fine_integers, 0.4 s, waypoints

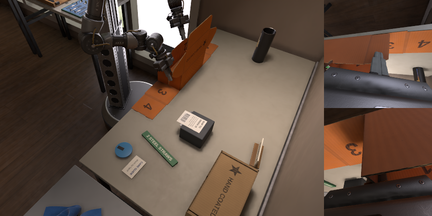R 338 -309 64, 45 -19 -87, 38 92 0, 2. L 357 13 108, 38 -43 -82, 75 66 0, 0. Base. Camera 463 -1210 884, -12 64 -76, 98 20 1
33763,-30948,6362,5174,25912,-1341,232,35740,1328,10806,10573,23384,-3323,0,0,0,0

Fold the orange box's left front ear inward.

33770,-31056,5855,5127,25825,-1354,0,39331,184,9709,10355,23806,-3054,0,1,-1,4
